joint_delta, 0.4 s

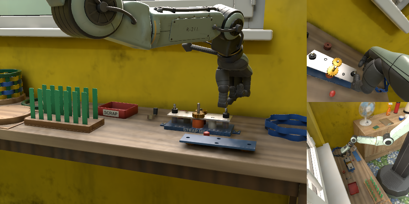R joints 49 29 63 16 -59 -28, 579 -465 73, 0 0 -100, 91 -42 0, 16, tips 22 32 129, 23 81 131, 8 52 89, -13 48 80. Torso joints 698. Camera -351 -340 304, 97 9 -23, 9 -100 0

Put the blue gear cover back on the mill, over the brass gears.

R500501498501500500519t501485515i501518516m498506526r500500500
